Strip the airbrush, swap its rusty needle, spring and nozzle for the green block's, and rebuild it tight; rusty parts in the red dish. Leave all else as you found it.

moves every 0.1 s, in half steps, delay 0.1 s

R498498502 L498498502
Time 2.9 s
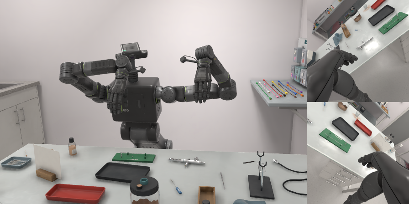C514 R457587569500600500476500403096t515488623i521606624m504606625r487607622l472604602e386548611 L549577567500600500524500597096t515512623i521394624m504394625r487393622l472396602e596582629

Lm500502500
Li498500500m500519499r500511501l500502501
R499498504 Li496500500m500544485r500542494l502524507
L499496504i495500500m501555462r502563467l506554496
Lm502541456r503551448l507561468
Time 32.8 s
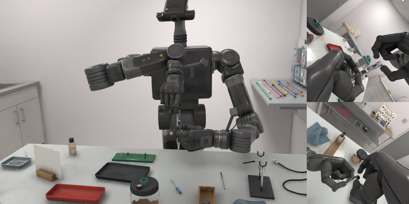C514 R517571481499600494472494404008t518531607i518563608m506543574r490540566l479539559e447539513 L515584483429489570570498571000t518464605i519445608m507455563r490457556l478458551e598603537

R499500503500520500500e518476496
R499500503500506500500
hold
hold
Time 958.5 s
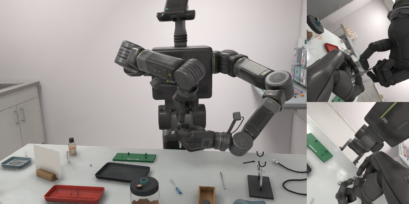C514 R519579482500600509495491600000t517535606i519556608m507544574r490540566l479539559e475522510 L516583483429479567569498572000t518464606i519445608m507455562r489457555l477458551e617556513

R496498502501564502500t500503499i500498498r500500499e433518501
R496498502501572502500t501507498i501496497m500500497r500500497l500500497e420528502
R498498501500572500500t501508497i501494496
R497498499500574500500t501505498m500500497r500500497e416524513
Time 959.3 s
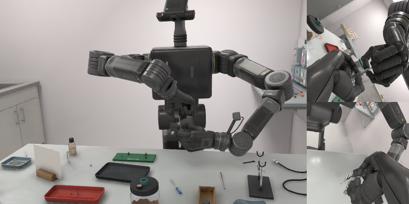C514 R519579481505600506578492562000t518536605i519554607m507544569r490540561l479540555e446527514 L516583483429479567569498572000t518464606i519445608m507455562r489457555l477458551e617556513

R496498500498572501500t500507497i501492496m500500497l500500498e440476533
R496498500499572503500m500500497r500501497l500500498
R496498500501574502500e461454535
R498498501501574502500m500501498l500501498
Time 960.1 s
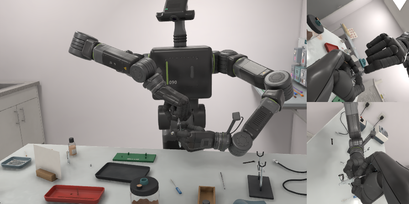C514 R518579480506600500592494462000t518536605i519554608m507545563r490541557l478542551e431508528 L516583483429479567569498572000t518464606i519445608m507455562r489457555l477458551e617556513

R499498503500536500500i502492495r499502499
R498498501501528502500
R496498502501526502500t500504499i501494497e567440518
R496498502501526502500t500503499i500495497e550458515
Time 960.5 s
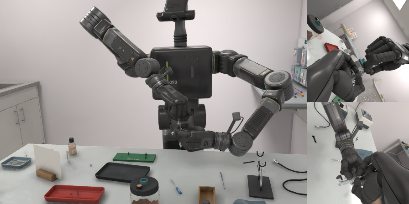C514 R518579480506600498577495436000t518536605i520554608m507545562r490543556l478542551e444488534 L516583483429479567569498572000t519464606i519445608m507455562r489457555l477458551e616556513

R497500503500526500500e531476510
R497500503500530500500t500504498i501494496e515490504
R497500503500532500500t500505498i501493496
R499498503500534500500t500506497e477522488
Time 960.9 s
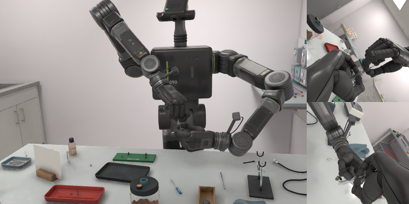C514 R518579480505600498564495423000t518536606i519554608m507545562r490543556l478542551e452482537 L516583483429479567569498572000t519464606i519445608m507455562r489457555l477458551e616556513

R498498501500536500500i502492495e475530483
R498498501501548502500e481536476
R497498503501562502500e490540467
R498498505501572502500e513532466
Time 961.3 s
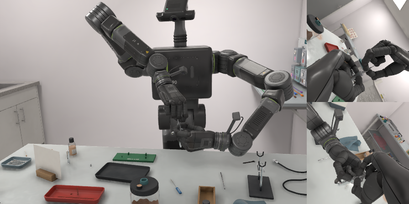C514 R517579480503600497540496408000t518536606i520554608m507545562r490543556l478542551e448487533 L516583483429479567569498572000t519464606i519445608m507455562r489457555l477458551e616556513

R498498505501574502500
R500498504501574502500
R500498504499572503500e559510474
R500498504499562503500e536532467
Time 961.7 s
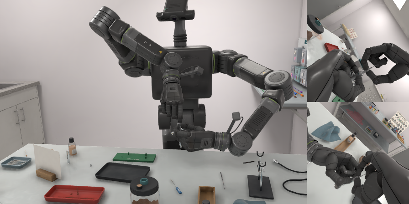C514 R517579481501600496489497401000t518536606i521553608m507545562r490543556l478542551e455490528 L516583483429479567569498572000t519464606i519445608m507455562r489457555l477458551e616556513

R498498505501548502500e518544466
R497500503500528500500
R496498502500510500500
hold
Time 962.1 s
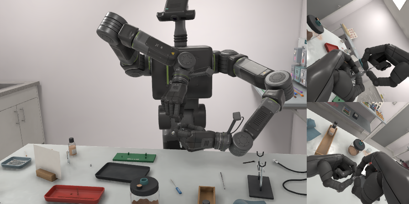C514 R517579481498600496455496411000t517536606i521553608m507545562r490543556l478542551e460496522 L516583483429479567569498572000t519464606i519445608m507455562r489457555l477458551e617556513

hold
R499498503
Rt501504498i500495497
R498498501503498501500t500501500i500499500e493514494
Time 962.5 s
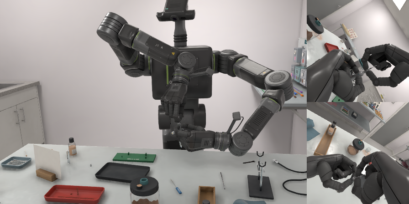C514 R517579481498600497455496411000t517536606i521553608m507545562r490543556l478542551e460496522 L516583483429479567569498572000t519464606i519445608m507455562r489457555l477458551e617556513

R499498503503490503500t500499500i500501500e481522491
R499498503501476502500t500498500i500502500
R496498502499456498500t500497500i500503499
R498498501501434497500t500497500i500503500
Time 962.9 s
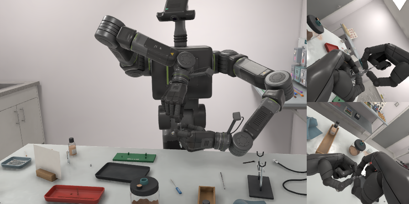C514 R517579481497600498462497408000t518535606i521555608m507545562r490543556l478542551e457499521 L516583483429479567569498572000t519464606i519445608m507455562r489457555l477458551e617556513

R498498501500416496500t500495501i499507500m500499504r500499502l500499501
R500498500500402496500t500498500i498506500m500499506r500498506l501498506
R500498500500400496500r500499504l500499504e412534528
R500498500500410496500t500501500i498501500m499500506r500497504l500499503
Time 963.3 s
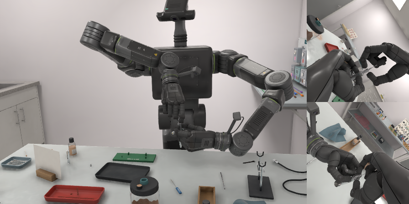C514 R517579481500600498517498401007t517530606i520561608m507544566r490542558l478540552e440504525 L516583483429479567569498572000t519464606i519445608m507455562r489457555l477458551e617556513

R503498501500422496500m499500506r500498504l500500502
R504498500500428496500i499500500
R504496500498430496500m500500503
R503496501498432496500r500500502l501500502e474578490
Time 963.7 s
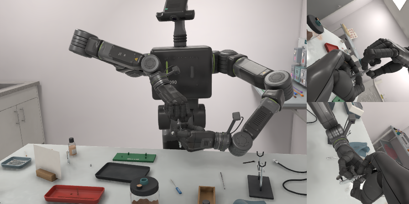C514 R518579480503600500569497428007t517531606i518562608m506544573r490539563l478540556e429510528 L516583483429479567569498572000t519464606i519445608m507455562r489457555l477458551e617556513

R502498499499428498500e479608481
R501500502501420497500r500501501e499624472
R501500502501412497500r500501501l500500501e524604470
R502500504501404497500
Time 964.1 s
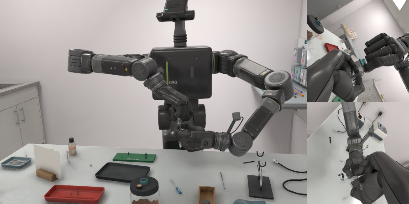C514 R518579480505600502596496471007t517531606i518563608m506544574r490539565l479540558e426529525 L516583483429479567569498572000t519464606i519445608m507455562r489457555l477458551e617557513

R506496504498396496500
R507498506500392496500l500499501
R505498507500392496500e604508454
R503498507498390496500e613488459
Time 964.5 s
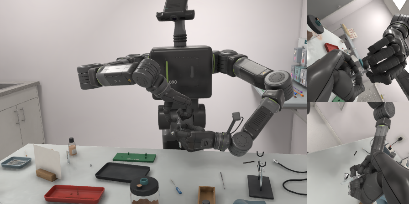C514 R518579481505600506591493540007t517531606i518563608m506544574r490540566l478539559e439540516 L516583483429479567569498572000t519464606i519445608m507455562r489457555l477458551e617556513

R502498505499394498500e617478468
R501498506499406498500
R500496504498420501500e588476487
R498496505498430501500e576448495 Le501502502
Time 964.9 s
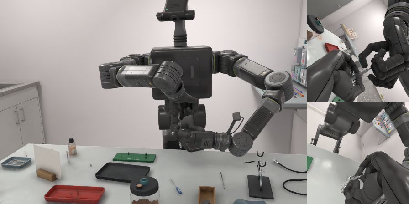C514 R519579482503599510540490591007t517531606i518563608m506544574r490540566l478539560e461538510 L516583483429479567569498572000t519464606i519445608m507455562r489457555l477458551e617557513

R498498505498436501500e571424503
R497496503499440498500e570420510
R496498502499458498500e554448509
Lt501481489
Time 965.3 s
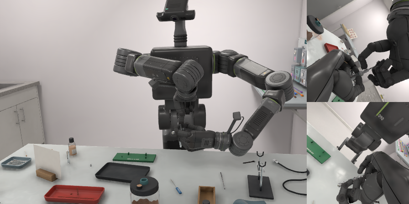C514 R519579482499600510494490599007t517531606i518563608m506544574r490540566l478539560e475525510 L516583483429479567569498572000t519464606i519445608m507455562r489457555l477458551e617557513

R496500502500496500500
hold
hold
R499498503498502501500t500504500i500496500
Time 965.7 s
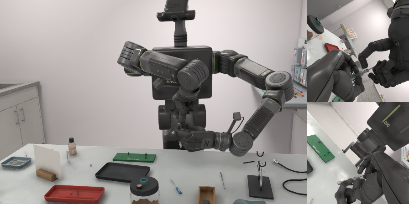C514 R519579482499599510486490598007t517531606i518563608m506544574r490540566l478539560e479523510 L516583483429479567569498572000t518464606i519445608m507455562r489457555l477458551e617557513

R500498504498504501500t500505500i500495500
R499498503498508501500
R499498503498510501500i501495500e492510497
R499498503501522502500t500497500i501495500
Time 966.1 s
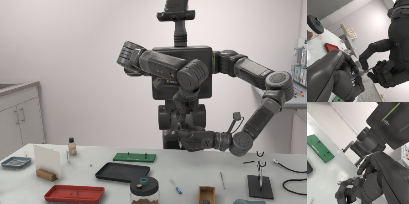C514 R519579482498600509489491599001t518535607i518559608m506544574r490540566l478539560e478522510 L516583483429479567569498572000t518464606i519445608m507455562r489457555l477458551e617557513

R497498503501534502500i501495500
R496498502500552500500t500498500i500500499
R498498501498564501500t500503498i500498498m500500499r500500499l501500499
R498498501499572503500t501507497i501496497m500500497r500500497l501500497e423522504
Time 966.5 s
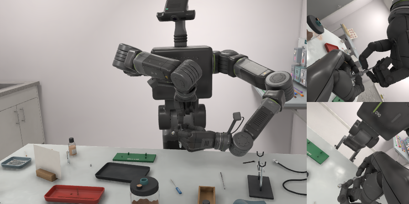C514 R519579482499600509512491599001t517533607i519554608m506544574r490540566l478539560e472524510 L516583483429479567569498572000t518464606i519445608m507455562r489457555l477458551e617557513

R498498501499574503500t501508496i501494496
R496498500500574500500t501506497i501494497m500500497r500500497l501501497e415522511
R497496499498572501500t501507498i501493497m500500497r500500497l501501497
R497498499498574501500m500500497
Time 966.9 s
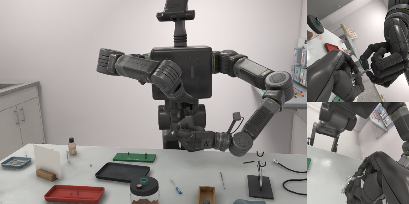C514 R519579481502600508560492580000t518536605i519554607m506544571r490540563l479539557e455527512 L516583483429479567569498572000t518464606i519445608m507455562r489457555l477458551e617557513

R498498501499572503500m500500497r500500497l500500498e428484530
R496498502499572503500t500506497i501493496m500500497r500501497l500500498
R496498500499574503500
R496498500499574503500m500500497r500501497l500501498e448462536
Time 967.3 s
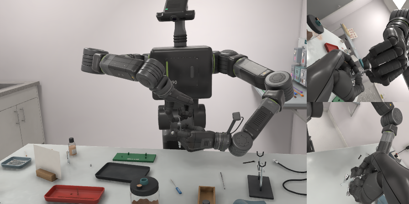C514 R519579481504600506592494539000t518536606i519554608m506544567r490540560l479540554e440525517 L516583483429479567569498572000t518464606i519445608m507455562r489457555l477458551e617557513

R496498500499572503500
R498498501499572503500
R498500501499574503500m500501498r500501499l500501499e491426535
R498500501497574503500
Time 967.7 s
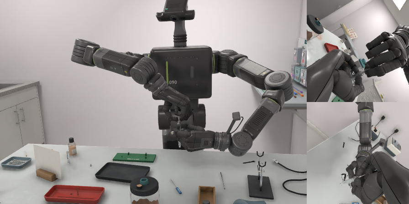C514 R518579480505600504599496488000t518536606i519554608m506544564r490541557l478541552e431516524 L516583483429479567569498572000t518464606i519445608m507455562r489457555l477458551e617557513

R499498503497570503500e551378536
R499498503498554501500t501506497r499501499
R499498503500538500500
R498498501501528502500
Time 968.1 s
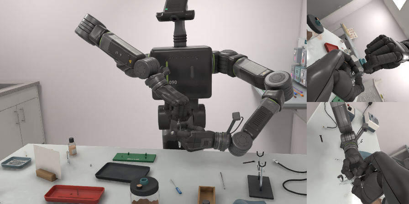C514 R518579480504600500583496444000t518536606i519554608m506545563r490542556l478542551e439494532 L516583483429479567569498572000t518464606i519445608m507455562r489457555l477458551e617557513

R496498502501526502500
R496498502501526502500e551460517
R497498503501528502500e531478510
R497498503498532501500e519488505
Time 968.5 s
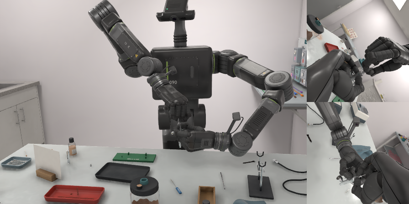C514 R518579480503600500570497429000t518536606i519554608m506545563r490542556l478542551e452482536 L516583483429479567569498572000t518464606i519445608m507455562r489457555l477458551e617557513

R497498503498534501500
R499498503500534500500e495508493
R499500503500540500500t500504498i501494496r500501500e482522484
R499498503498554501500t500502499i501496498e481532476
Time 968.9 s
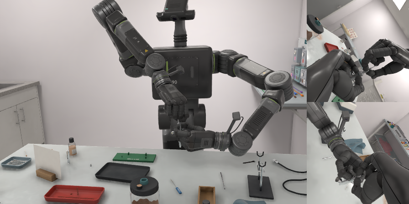C514 R517579480502600499552498415000t518536606i519554608m506545563r490542556l478542551e454481536 L516583483429479567569498572000t518464606i519445608m507455562r489457555l477458551e617557513

R499498503499566503500m500500501e493536468
R498498505499572503500r500500501e508538464
R498498505499572503500t500504498i501495497e532524468
R500498504499574503500t500505498r500500499e545522467
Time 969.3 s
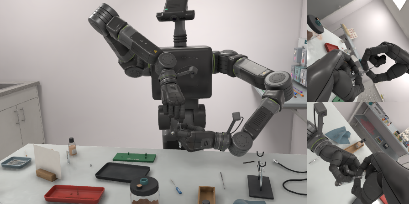C514 R517579480500600497512497401000t518535606i519554608m506545563r490543556l478542551e452488531 L516583483429479567569498572000t518464606i519445608m507455562r489457555l477458551e617557513

R500498504499568503500t500506497i501494496m500500499r500500499e538532463
R500498504501558502500e525544463
R497498503501544502500t501507497i501493496e515542469
R497498503501524502500
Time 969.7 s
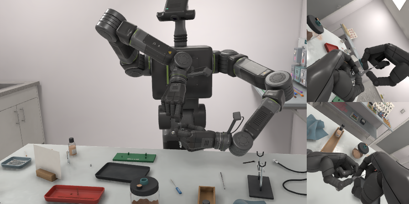C514 R517579481498600497464497407000t517536606i520553607m506545563r490543556l478542551e459494524 L516583483429479567569498572000t518464606i519445608m507455562r489457555l477458551e617557513

R497498503
hold
hold
R498498501501496502500t501506498
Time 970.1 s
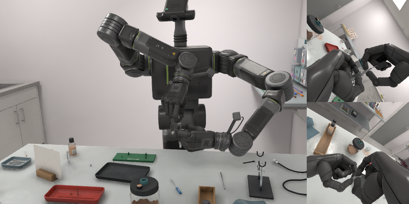C514 R517579481497600498454497411000t517536606i520554608m506545563r490543556l478542551e460497521 L516583483429479567569498572000t518464606i519445608m507455562r489457555l477458551e617557513

R498498501503492503500t500503499i500497498
R498498501503482501500t500499500i500501500
R498498501502466499500
R496498502501444497500t500498500i500502500
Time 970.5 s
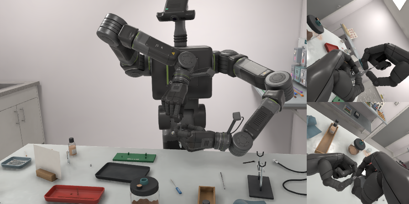C514 R517579481496600499460498408000t517535606i520554608m506545563r490543556l478542551e459497522 L516583483429479567569498572000t518464606i519445608m507455562r489457555l477458551e617557513

R498498501502424495500t500498500i500502500
R498498501502408495500t500496501i500504500e405524522
R499498498502400495500t500496500i499507500m500499505r500498503l500499504
R500498500501404493500t500499500m500499506r500498506l500499503e429520527
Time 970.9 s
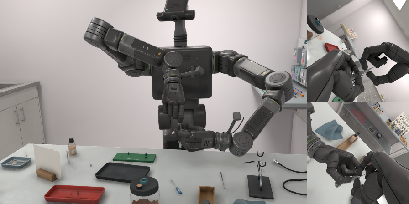C514 R517579481498600500509500400003t517532606i520557608m506545563r490543556l478542551e444501525 L516583483429479567569498572000t518464606i519445608m507455562r489457555l477458551e617557513

R501498502501418493500i498504500m500500507r500499504l501498506
R503496501500426496500m500500506r500500502l500500503
R504496498500430496500i499500500m500500505r500500502l500500503e463556496
R504498498500430496500l500500502e463590486
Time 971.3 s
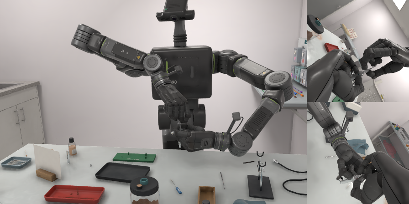C514 R517579481501600501565500424007t517531606i518563608m506544570r490541561l478540556e432506529 L516583483429479567569498572000t518464606i519445608m507455562r489457555l477458551e617557513

R503500501500430496500m500500502r500500502e471610480
R501500502500424496500r500500502e491622474
R502498504501416497500r500500502l501500501e515614469 Le497500499
R502498504503408497500r500500502
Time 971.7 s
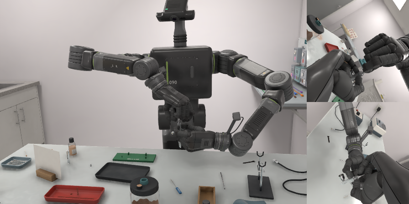C514 R518579480503600503594498466007t517531606i518563608m506544574r490541563l478540558e427526525 L516583483429479567569498572000t518464606i519445608m507455562r489457555l477458551e617557513

R504498505502400495500
R506498504501394493500r500499501l500499501
R504498505500392496500r500499501e602512453
R502498505500390496500e614494456
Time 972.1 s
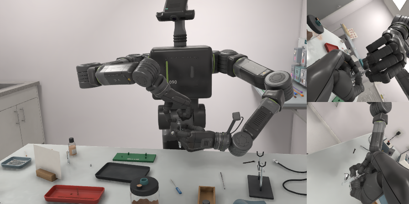C514 R518579481504600507594494533007t517531606i518563608m506544574r490541565l479539559e438540517 L516583483429479567569498572000t518464606i519445608m507455562r489457555l477458551e617557513

R502496505500390496500
R502496505501404497500e611486475
R501498506502420499500e594478485
R498498505500432500500e573460492
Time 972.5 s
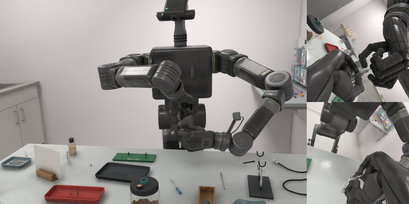C514 R519579481502599511546490588007t517531606i518563608m506544574r490540566l478539560e460539510 L516583483429479567569498572000t518464606i519445608m507455562r489457555l477458551e617557513

R498498505499438498500e570436500
R498498505499440498500e572416510
R497498503499446498500e576420514
R496494502499466498500
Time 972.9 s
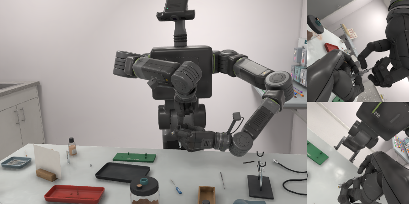C514 R519579482498599511501489599007t517531606i518563608m506544574r490540566l478539560e475527510 L516583483429479567569498572000t518464606i519445608m507455562r489457555l477458551e617557513

hold
hold
hold
hold
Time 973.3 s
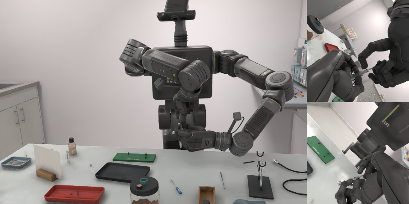C514 R519579482497599511486489598007t517531606i518563608m506544574r490540566l478539560e481521511 L516583483429479567569498572000t518464606i519445608m507455562r489457555l477458551e617557513

R500498504497502499500t500505500i500495500
R500498504496504500500
R499498503496506500500i500495500
R498498501497510499500t500501500i500495500e488510497
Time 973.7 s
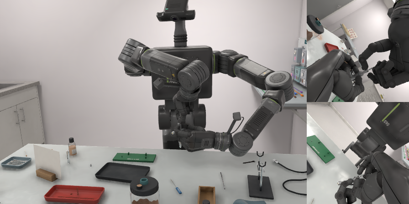C514 R519579482497600509488490599002t517535607i518559608m506544574r490540566l478539560e480520511 L516583483429479567569498572000t518464606i519445608m507455562r489457555l477458551e617557513

R498498501500522500500t500496500i500495500
R496498502500534500500t500496500i501495500e467518495
R498498501498550501500t500500499i500499499
R498498501498564501500t501505498i501497497m500500498r500500498l501501498e432518499
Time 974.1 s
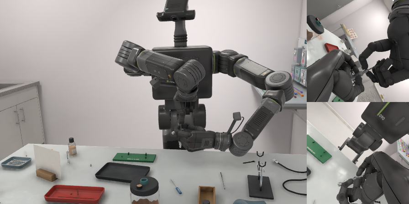C514 R519579482498600509502491600001t517533607i519555608m506544574r490540566l478539560e475522510 L516583483429479567569498572000t518464606i519445608m507455562r489457555l477458551e617557513

R498498501498572501500t501508497i501495496m500500497r500500497l501500497e419528501
R496498502500574500500t501507497i501494496m500500497e413532506
R496498500501574502500t501507497i501493497m500500497r500500497l501500497
R497498499499574503500m500500497r500500497e419518519
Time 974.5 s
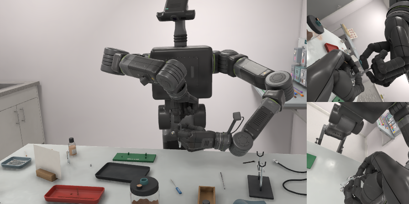C514 R519579481501600508549493587000t518536605i519554607m507544571r490540563l479539557e459527511 L516583483429479567569498572000t518464606i519445608m507455562r489457555l477458551e617557513

R498498501498572501500m500500497l501501497
R498498501498572501500m500500497r500500497
R497498499498572501500m500500497l500500498
R497498499498574501500m500500497r500501497l500500498e438474534
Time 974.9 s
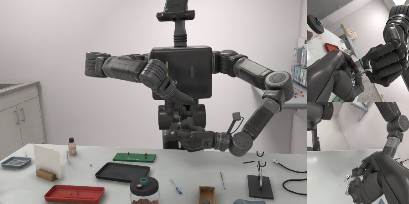C514 R519579481504600506586494551000t518536606i519554608m507544568r490540560l479540554e443528515 L516583483429479567569498572000t518464606i519445608m507455562r489457555l477458551e617557513

R496500502499574503500
R496498502499574503500t500506497m500500497l500501498
R498498501499572503500e469448533
R497498499498572501500i501492495m500501498r499501499l500501499
